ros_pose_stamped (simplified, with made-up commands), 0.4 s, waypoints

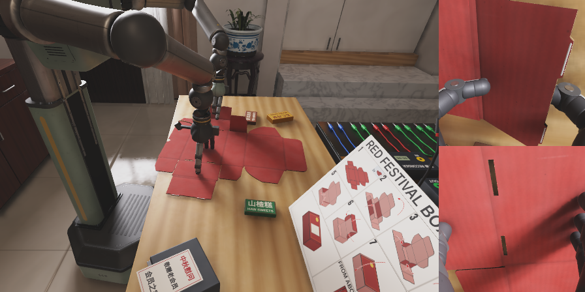R 467 -103 17, 0 1 -100, 1 100 1, 126, tips 0 -74 145, 23 72 146, 0 72 146, -23 72 147. L 460 240 13, -1 -19 -98, 1 98 -19, 40, tips 0 29 129, 23 -103 129, 0 -28 130, -23 -103 129. Base. Camera 619 -817 586, -10 81 -58, 99 15 3
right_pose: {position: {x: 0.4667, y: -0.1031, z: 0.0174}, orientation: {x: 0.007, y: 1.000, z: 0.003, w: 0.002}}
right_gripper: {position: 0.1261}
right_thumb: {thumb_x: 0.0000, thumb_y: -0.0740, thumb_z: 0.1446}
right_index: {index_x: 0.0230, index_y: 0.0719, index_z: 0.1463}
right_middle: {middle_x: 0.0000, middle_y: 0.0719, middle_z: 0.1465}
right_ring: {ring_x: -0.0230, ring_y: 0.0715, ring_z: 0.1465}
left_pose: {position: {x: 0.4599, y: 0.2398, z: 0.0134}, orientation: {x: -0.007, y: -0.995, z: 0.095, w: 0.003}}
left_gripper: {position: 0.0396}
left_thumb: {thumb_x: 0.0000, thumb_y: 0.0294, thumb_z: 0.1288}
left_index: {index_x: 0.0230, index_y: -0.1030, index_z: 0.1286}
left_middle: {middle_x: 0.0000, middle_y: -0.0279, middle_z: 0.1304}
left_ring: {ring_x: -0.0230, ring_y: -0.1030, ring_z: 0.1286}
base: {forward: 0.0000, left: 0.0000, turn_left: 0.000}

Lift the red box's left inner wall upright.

right_pose: {position: {x: 0.4662, y: -0.1037, z: -0.0001}, orientation: {x: 0.007, y: 1.000, z: 0.002, w: -0.001}}
right_gripper: {position: 0.1128}
right_thumb: {thumb_x: 0.0000, thumb_y: -0.0549, thumb_z: 0.1506}
right_index: {index_x: 0.0230, index_y: 0.0663, index_z: 0.1482}
right_middle: {middle_x: 0.0000, middle_y: 0.0673, middle_z: 0.1483}
right_ring: {ring_x: -0.0230, ring_y: 0.0667, ring_z: 0.1484}
left_pose: {position: {x: 0.4611, y: 0.2231, z: 0.0343}, orientation: {x: -0.007, y: -1.000, z: -0.015, w: 0.001}}
left_gripper: {position: 0.0283}
left_thumb: {thumb_x: 0.0000, thumb_y: 0.0234, thumb_z: 0.1269}
left_index: {index_x: 0.0230, index_y: -0.0980, index_z: 0.1336}
left_middle: {middle_x: 0.0000, middle_y: -0.0196, middle_z: 0.1274}
left_ring: {ring_x: -0.0230, ring_y: -0.0980, ring_z: 0.1336}
